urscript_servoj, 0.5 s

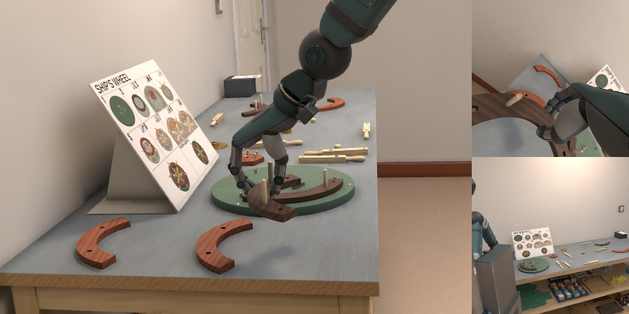R joints 78 19 120 3 -11, 172 -507 114, -11 -4 -99, 35 -94 0, 28, tips 15 24 124, 23 67 125, 6 67 125. Torso joints 597. Base. Camera 913 125 417, -71 -66 -25, -66 75 -7
servoj([1.3689, 0.3388, 2.1004, 0.0457, -0.1893])
rq_move(180)
set_thumb([0.015, 0.024, 0.124])
set_index([0.023, 0.067, 0.125])
set_middle([0.006, 0.067, 0.125])
set_torso([0.597])
set_base([0.000, 0.000, 0.0000])

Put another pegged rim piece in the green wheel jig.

servoj([1.3702, 0.3385, 2.1012, 0.0450, -0.1894])
rq_move(220)
set_thumb([0.017, 0.046, 0.118])
set_index([0.022, 0.055, 0.122])
set_middle([0.006, 0.056, 0.121])
set_base([-0.051, 0.000, -0.0160])
